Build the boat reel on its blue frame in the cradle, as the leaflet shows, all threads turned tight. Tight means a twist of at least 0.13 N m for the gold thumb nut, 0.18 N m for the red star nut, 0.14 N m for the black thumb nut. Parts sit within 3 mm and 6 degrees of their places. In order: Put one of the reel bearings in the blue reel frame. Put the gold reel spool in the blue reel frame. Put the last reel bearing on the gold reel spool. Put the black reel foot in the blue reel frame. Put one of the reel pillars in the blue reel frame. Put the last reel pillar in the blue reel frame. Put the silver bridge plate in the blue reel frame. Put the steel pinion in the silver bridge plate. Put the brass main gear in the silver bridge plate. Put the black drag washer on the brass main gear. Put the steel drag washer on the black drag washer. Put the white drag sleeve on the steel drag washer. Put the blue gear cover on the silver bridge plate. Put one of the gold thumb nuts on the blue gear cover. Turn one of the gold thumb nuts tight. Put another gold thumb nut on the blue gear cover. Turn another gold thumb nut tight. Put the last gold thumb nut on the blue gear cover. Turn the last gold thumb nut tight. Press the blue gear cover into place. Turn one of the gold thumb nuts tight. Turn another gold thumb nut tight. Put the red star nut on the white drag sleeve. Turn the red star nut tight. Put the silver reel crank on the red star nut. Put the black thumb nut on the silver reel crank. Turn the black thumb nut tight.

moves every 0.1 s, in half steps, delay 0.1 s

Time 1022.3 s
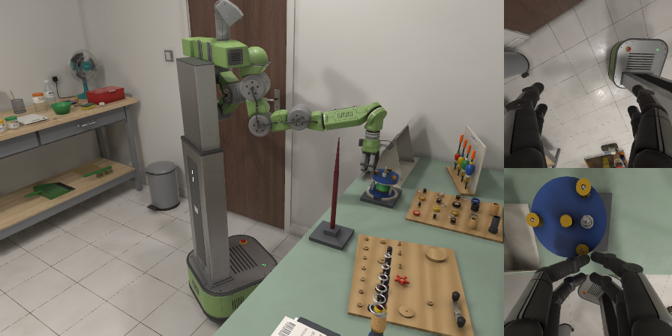C524 R621669617501600499446500416001t517496642i518513646m482511646r482488646e547614636 L411671791500600500547500412126t518574647i518426647m482426647r482574647e456631733

Rt502483505i500503500m500503500r500497500
Rt502478506i500505500m500505500r500495500
Rt502476506
Rt503475506
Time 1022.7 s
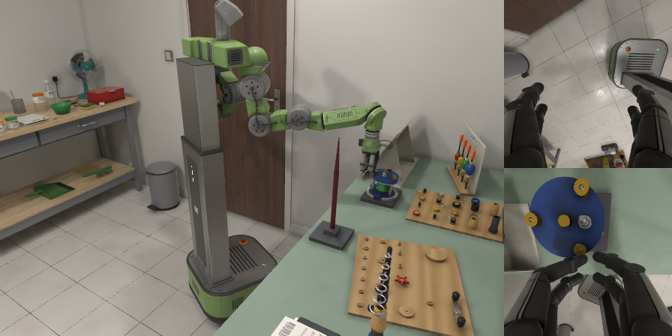C524 R621669616501600499446500416009t517491643i518516646m482516646r482484646e547614636 L411671791500600500547500412126t518574647i518426647m482426647r482574647e456631733

Rt503475506
Rt503475505
Rt504476505
Rt504476506
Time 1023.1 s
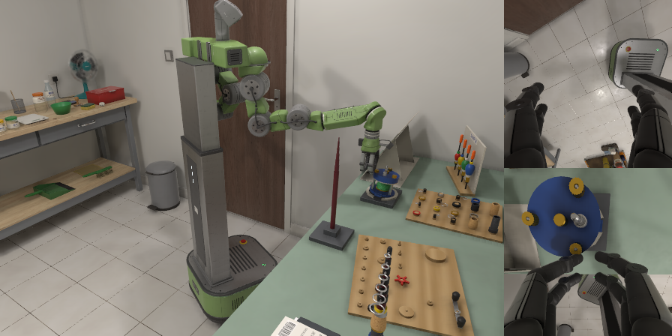C524 R620668616502600499446500416017t518485644i518518647m482518646r482481646e546614636 L411671791500600500547500412126t518574647i518426647m482426647r482574647e456631733

Rt504476506
Rt504475506
R508512502
R506508502t503475506
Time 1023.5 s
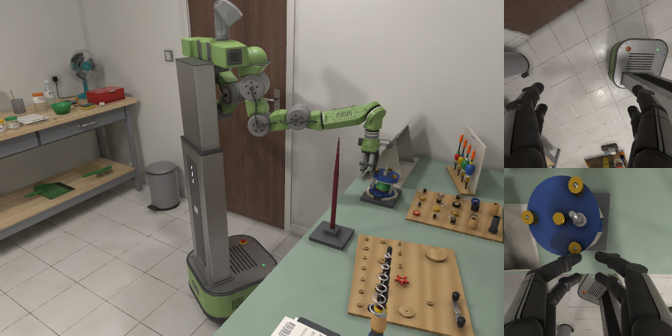C524 R620668616502600499446500416018t519483644i518518647m482518646r482481646e546614636 L411671791500600500547500412126t518574647i518426647m482426647r482574647e456631733

R504506502
R502504502t502478505
R496502498t499505500
R488498498t497518497
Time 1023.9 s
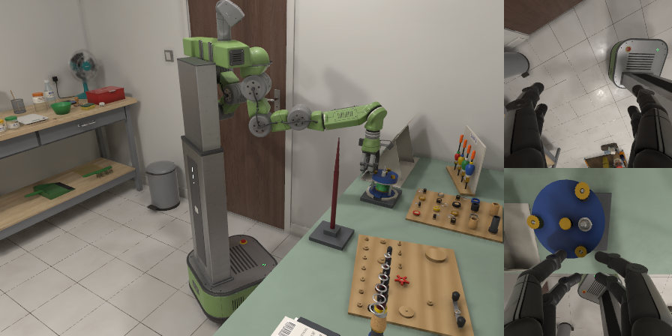C524 R621668616500600500447500415041t521461651i518518647m482518646r482481646e546613636 L412671791500600500547500412126t518574647i518426647m482426647r482574647e456631733

R484500498t497520496
R484500498t498515496
R486502498t499509497e492510500 Le500498500
R488504498t500506498e492510500
